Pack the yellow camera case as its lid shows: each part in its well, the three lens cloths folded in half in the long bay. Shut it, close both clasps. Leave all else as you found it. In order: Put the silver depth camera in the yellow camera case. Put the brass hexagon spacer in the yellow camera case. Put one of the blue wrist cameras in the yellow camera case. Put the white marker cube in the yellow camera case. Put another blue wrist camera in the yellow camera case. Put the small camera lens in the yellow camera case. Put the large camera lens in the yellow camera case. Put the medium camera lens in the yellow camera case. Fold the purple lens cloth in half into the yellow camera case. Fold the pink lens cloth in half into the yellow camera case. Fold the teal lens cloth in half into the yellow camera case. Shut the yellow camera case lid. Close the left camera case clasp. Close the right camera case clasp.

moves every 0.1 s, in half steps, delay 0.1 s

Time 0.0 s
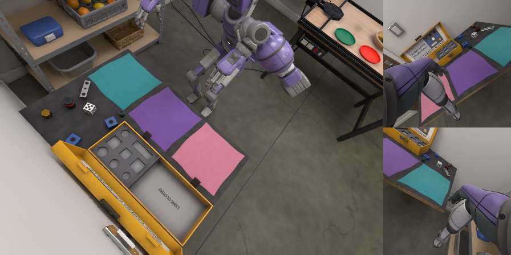C563 R488676473500600500428500430096t515488623i521606624m504606625r487607622e510623566 L562656384500600500572500570096t515512623i521394624m504394625r487393622e643644381

hold
R500494500 L500494500
R500482500e504482502 L502482502e486504496
R502468502e506464502 L502468502e478500494
R502454500e506452502 L500456500e478488496
R500448500e508450500 L500448500e476478498
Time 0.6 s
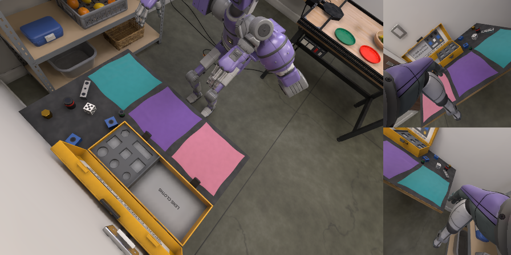C563 R488669473500600500428500430096t515488623i521606624m504606625r487607622e511616566 L563649384500600500572500570096t515512623i521394624m504394625r487393622e640643380

R500454500500500500500e508454500 L500452500498500500500e480478500
R500460500e506458502 L500460500e486478500
R500464500e504458500 L500464500500500500500e490476502
R500462500e504458500 L500462500e490474502
R498460500e504458500 L500460500e488472502
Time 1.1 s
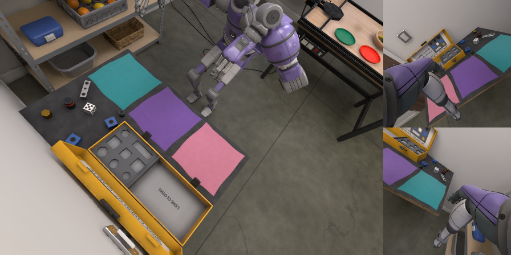C563 R488657473500600500428500430096t515488623i521606624m504606625r487607622e513604566 L563637384500600500572501570096t515512623i521394624m504394625r487393622e636636380

R498462500e504458500 L498462500e490474502
R500462500e504458500 L498462500e488474502
R500460500e504456500 L500460500e486474502
R500464498e502458498 L500466500e486480502
R500476498e500462498 L498476498e488486502
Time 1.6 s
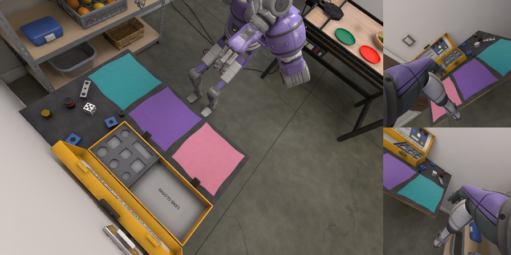C563 R488647473500600500428500430096t515488623i521606624m504606625r487607622e513593566 L563627384500600500572501570096t515512623i521394624m504394625r487393622e632629381

Le492500500
hold
L500502500
L500496500500500500500
hold
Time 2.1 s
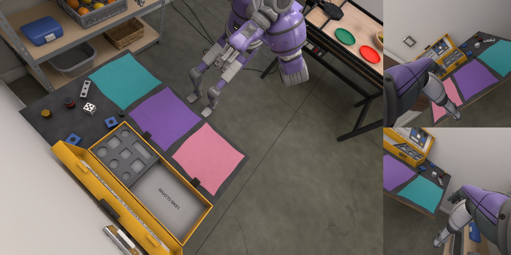C563 R488646473500600500428500430096t515488623i521606624m504606625r487607622e513591566 L562626384500600500572500570096t515512623i521394624m504394625r487393622e631629381

R498498500
B504502501
B512507502
B522513503
B532518504
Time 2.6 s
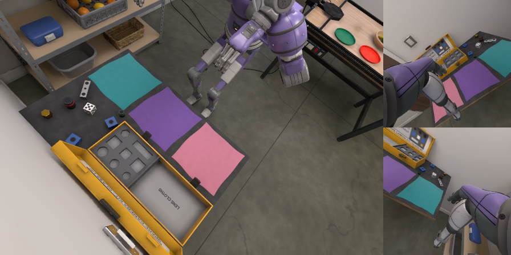C563 R487646470500600499429499430096t515488623i521606624m504606625r487607622e513591563 L562625381500600499572501570096t515512623i521394624m504394625r487393622e630629379

B540523505
B547527506
B552530507
B556532507
B557533507
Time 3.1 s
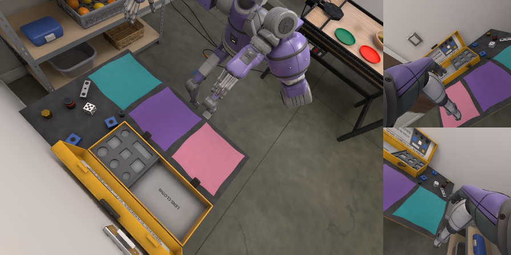C563 R479646436500600500430500428096t515488623i521606624m504606625r487607622e503591530 L557626349500600500570500572096t515512623i521394624m504394625r487393622e625629348

B559534508
B558533508
B556532507
B551530507
B545526506
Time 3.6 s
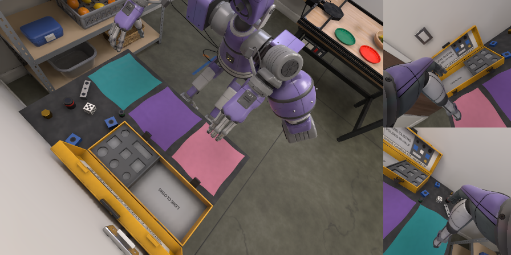C563 R472646399500600500432500426096t515488623i521606624m504606625r487607622e493591493 L551626313500600500568500573096t515512623i521394624m504394625r487393622e620629315

B539522505
B530517504
B520512503
B511507502
hold
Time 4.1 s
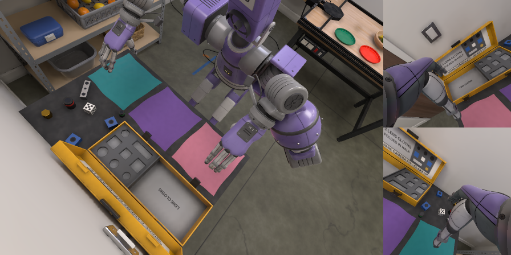C563 R469646380500600500433500425096t515488623i521606624m504606625r487607622e488591475 L550626296500600500567500574096t515512623i521394624m504394625r487393622e618629299

hold
hold
hold
hold
hold
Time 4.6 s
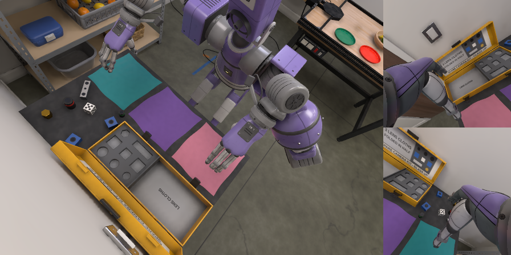C563 R469646381500600500433500425096t515488623i521606624m504606625r487607622e488591475 L550626297500600500567500574096t515512623i521394624m504394625r487393622e618629299

hold
hold
B508499500
B522498500
B538498500
B550497500
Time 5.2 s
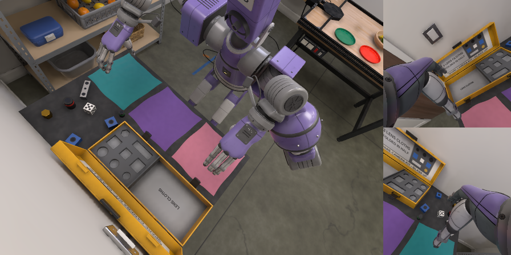C563 R464645376499600499433499425096t515488623i521606624m504606625r487607622e483591469 L545625292500600499567501574096t515512623i521394624m504394625r487393622e613629293

B554497500
B548497500
B537497500
B520498500
hold
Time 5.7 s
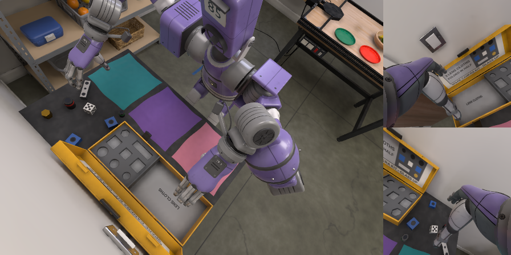C563 R447646359500600500433500425096t515488623i521606624m504606625r487607622e468591455 L528626275500600500567500574096t515512623i521394624m504394625r487393622e598629279

hold
hold
hold
hold
hold
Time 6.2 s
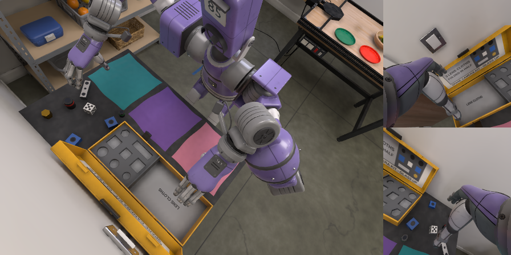C563 R447646360500600500433500425096t515488623i521606624m504606625r487607622e467591454 L528626276500600500567500574096t515512623i521394624m504394625r487393622e597629278

hold
hold
Rr500499500
Ri501500500m501500500r500480501
Ri502500500m502500500r501448487
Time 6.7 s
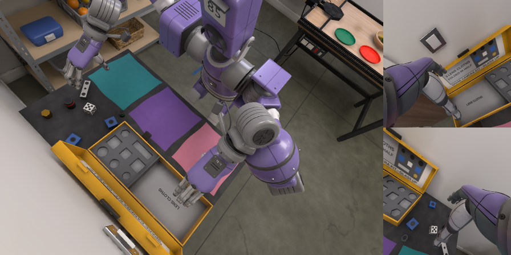C563 R447646360500600500433500425096t515488623i521606624m504606625r487602622e467591454 L528626276500600500567500574096t515512623i521394624m504394625r487393622e597629278

Ri502500500r502437457
Rr502458447
Rr502486460
Rr501498486
Rr500500495
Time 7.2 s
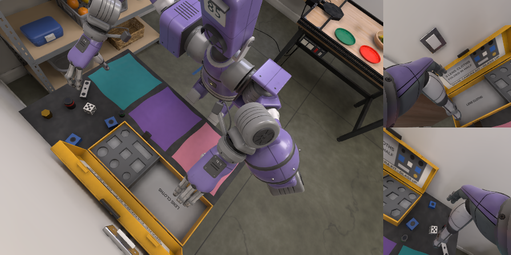C563 R447646360500600500433500425096t515488623i523606624m506606625r490540569e467591454 L528626276500600500567500574096t515512623i521394624m504394625r487393622e597629278

Rr500500497
R496500504
R488502512502498500500
R478504522e504508518
R468506534504496500500e508512526
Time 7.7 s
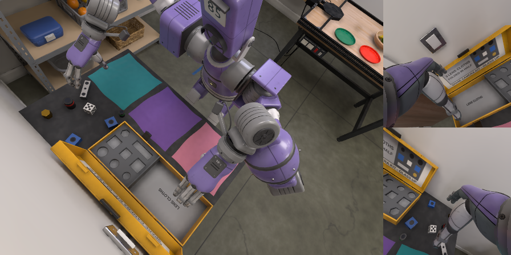C563 R445646362500600501434500425096t515488623i523606624m506606625r490540566e467592456 L528626276500600500567500574096t515512623i521394624m504394625r487393622e597629278

R458508546504494500500e508520534
R454516554504492500500e506530538
R452524560504488498500e506536540
R452532562504484496500e506544540
R456540562504480496500e504550538
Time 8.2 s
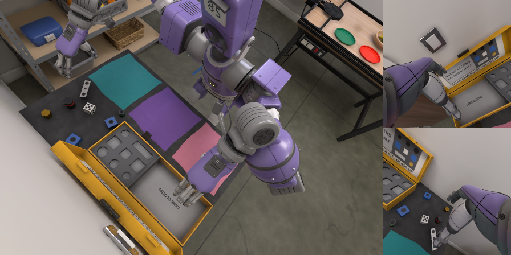C563 R433651377501600504442504419096t515488623i523606624m506606625r490540566e469601467 L528626276500600500567500574096t515512623i521394624m504394625r487393622e597629278

R462548556504476498500e500554534
R468554548502472498500e496556528
R474562538498470498500e494556520
R480564528498468498500e492554514
R486562516498468500500e488552506
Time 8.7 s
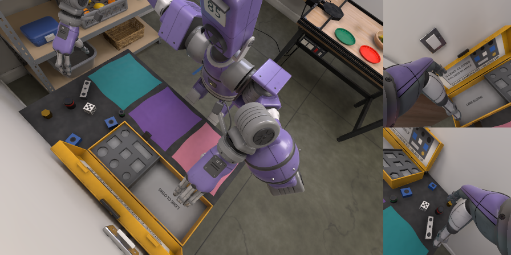C563 R425666389503600504465505407096t515488623i523606624m506606625r490540566e468617474 L528626276500600500567500574096t515512623i521394624m504394625r487393622e597629278

R492560508496468500500e486550500
R496554500496468502500e486548498
R498546496496472504500e488538496
R498536494498478504500e490526494
R500526496498484502500e492518494
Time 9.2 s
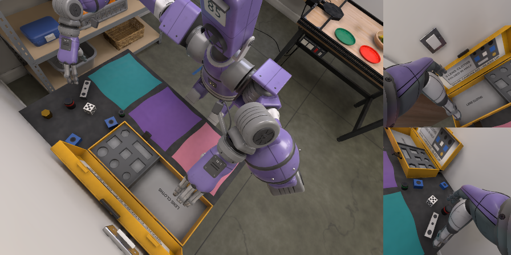C563 R423680389500600501490501400096t515488623i523606624m506606625r490540566e464627473 L528626276500600500567500574096t515512623i521394624m504394625r487393622e597629278

R500516496498490500500
hold
R500502500
hold
hold
R500508500
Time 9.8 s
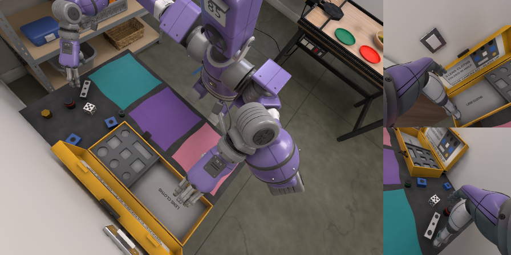C563 R423682388500600500495500400096t515488623i523606624m506606625r490540566e464629473 L528626276500600500567500574096t515512623i521394624m504394625r487393622e597629278

R500516500
R498526498
R498534496
R498540496500500502500
R498542498
